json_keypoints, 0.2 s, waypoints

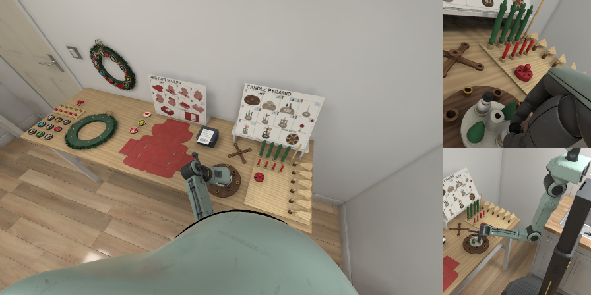R 500 155 88, 16 6 -99, 42 -91 1, 3, tips 20 40 149, 21 72 150, 9 54 76, -13 52 68. Base. Camera 100 23 936, 57 18 -80, 30 -95 0
{"arm": {"points": [480.7, 147.8, 205.9, 494.9, 166.0, 87.6, 504.7, 144.8, 87.8], "thumb": [19.7, 40.2, 148.5], "index": [21.4, 71.7, 150.2], "middle": [8.5, 53.8, 76.1], "ring": [-13.3, 52.0, 67.5]}, "base": [0.0, 0.0, 0.000]}

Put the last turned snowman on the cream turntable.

{"arm": {"points": [480.7, 147.9, 203.9, 495.7, 164.5, 85.6, 504.0, 146.3, 85.7], "thumb": [20.7, 50.7, 145.2], "index": [23.2, 62.2, 147.1], "middle": [8.5, 53.8, 76.0]}}
